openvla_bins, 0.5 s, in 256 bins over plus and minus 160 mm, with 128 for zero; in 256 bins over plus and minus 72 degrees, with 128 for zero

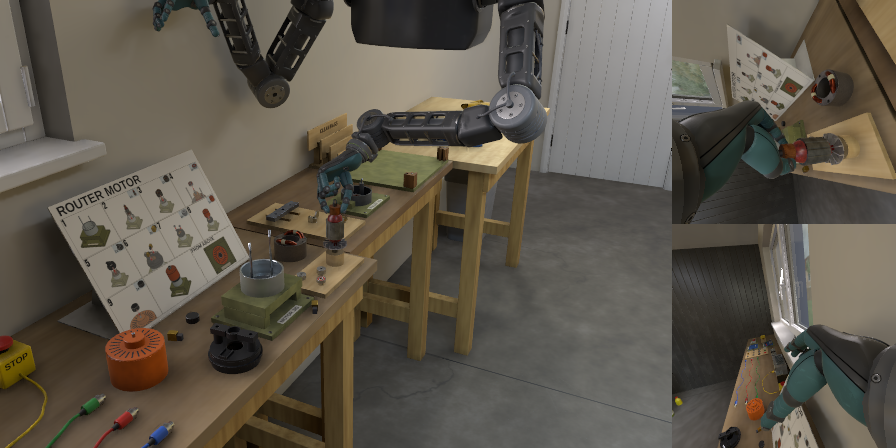R -314 -425 1346, 20 89 -40, -82 -7 -57, 96, tips 15 -12 123, 21 106 124, 4 106 125, -13 107 122. L -3 -38 1471, 4 95 -32, 100 -2 4, 11, tips 16 -29 124, 16 -64 125, 6 -44 66, -10 -41 58. Base. Camera 1548, -1 -92 -40

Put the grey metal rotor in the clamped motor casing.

128 128 128 128 128 128 255 128 128 128 128 128 128 128 128 128 128 128 128 110 84 82 127 139 133 0 127 128 128 128 128 128 128 128 125 128 127 127 128 128 128
